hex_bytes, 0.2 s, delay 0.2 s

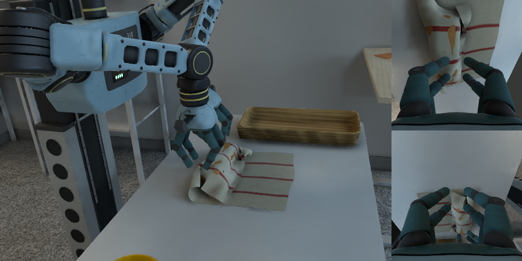R -22 378 710, 1 100 1, -93 1 37, 24, tips 19 -20 131, 19 20 131, -19 21 131, -19 -20 131. L 26 414 905, 29 95 -11, 89 -32 -34, 24, tips 18 20 131, 19 -20 131, -19 -20 131, -19 20 131. Base. Camera 530, -3 40 92, 100 9 0

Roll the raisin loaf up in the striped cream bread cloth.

9078367A9800800800C97800800800800800800800800800800800800800800800800800800C83800800800800800800800800800800800800800800800
